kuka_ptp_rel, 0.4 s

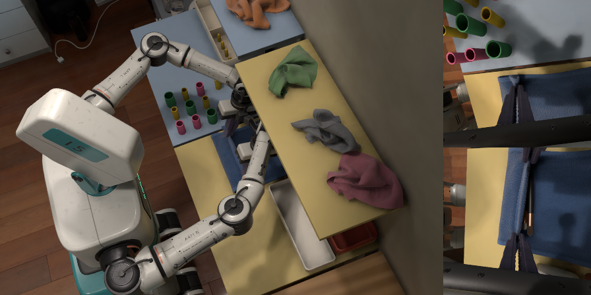R joints 87 -7 -101 47 110 -90 -36, 464 49 47, -30 1 -95, 95 -1 -30, 6. L joints 93 34 -108 78 -72 88 -50, 466 219 49, -30 0 -95, 95 -1 -30, 5. Torso joints 300. Base. Camera 267 -600 1515, 9 46 -88, 93 -35 -9

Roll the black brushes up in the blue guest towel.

R: PTP_REL {A1 2.54, A2 4.07, A3 -2.52, A4 12.69, A5 -4.15, A6 7.85, A7 7.84}
R: GRIP(5.2)
L: PTP_REL {A1 1.31, A2 4.21, A3 -0.78, A4 9.65, A5 -6.28, A6 -6.79, A7 5.76}
L: GRIP(4.6)
